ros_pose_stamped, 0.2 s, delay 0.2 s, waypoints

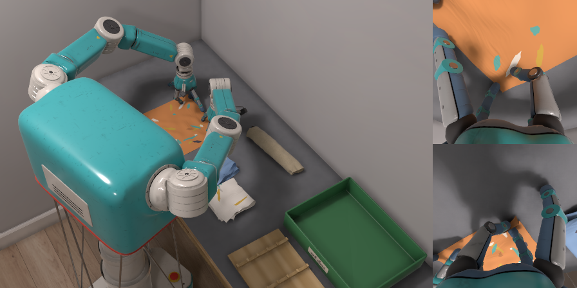R 517 38 11, -1 2 -100, -100 7 1, 0, tips 0 4 120, 75 0 122, 0 16 121, -76 0 122. L 555 237 13, 0 -1 -100, -100 8 0, 29, tips 0 21 123, 96 0 109, 0 -22 123, -94 0 110. Base. Camera -490 -829 1484, 49 43 -76, 67 -74 2
right_pose: {position: {x: 0.5168, y: 0.0384, z: 0.0114}, orientation: {x: -0.682, y: 0.732, z: 0.009, w: 0.001}}
right_gripper: {position: 0.0000}
right_thumb: {thumb_x: 0.0000, thumb_y: 0.0038, thumb_z: 0.1198}
right_index: {index_x: 0.0753, index_y: 0.0000, index_z: 0.1219}
right_middle: {middle_x: 0.0000, middle_y: 0.0161, middle_z: 0.1206}
right_ring: {ring_x: -0.0756, ring_y: 0.0000, ring_z: 0.1220}
left_pose: {position: {x: 0.5552, y: 0.2372, z: 0.0130}, orientation: {x: 0.679, y: -0.734, z: 0.003, w: 0.003}}
left_gripper: {position: 0.0293}
left_thumb: {thumb_x: 0.0000, thumb_y: 0.0212, thumb_z: 0.1233}
left_index: {index_x: 0.0958, index_y: 0.0000, index_z: 0.1090}
left_middle: {middle_x: 0.0000, middle_y: -0.0215, middle_z: 0.1229}
left_ring: {ring_x: -0.0943, ring_y: 0.0000, ring_z: 0.1103}
base: {forward: 0.0000, left: 0.0000, turn_left: 0.000}

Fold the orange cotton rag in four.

right_pose: {position: {x: 0.5163, y: 0.0383, z: 0.0120}, orientation: {x: -0.682, y: 0.732, z: 0.004, w: 0.003}}
right_thumb: {thumb_x: 0.0000, thumb_y: 0.0142, thumb_z: 0.1124}
right_index: {index_x: 0.0752, index_y: 0.0000, index_z: 0.1220}
right_middle: {middle_x: 0.0000, middle_y: -0.0019, middle_z: 0.1110}
right_ring: {ring_x: -0.0753, ring_y: 0.0000, ring_z: 0.1221}
left_pose: {position: {x: 0.5524, y: 0.2373, z: 0.0110}, orientation: {x: 0.679, y: -0.734, z: 0.003, w: 0.003}}
left_gripper: {position: 0.0300}
left_thumb: {thumb_x: 0.0000, thumb_y: 0.0222, thumb_z: 0.1228}
left_index: {index_x: 0.0965, index_y: 0.0000, index_z: 0.1086}
left_middle: {middle_x: 0.0000, middle_y: -0.0226, middle_z: 0.1230}
left_ring: {ring_x: -0.0974, ring_y: 0.0000, ring_z: 0.1072}
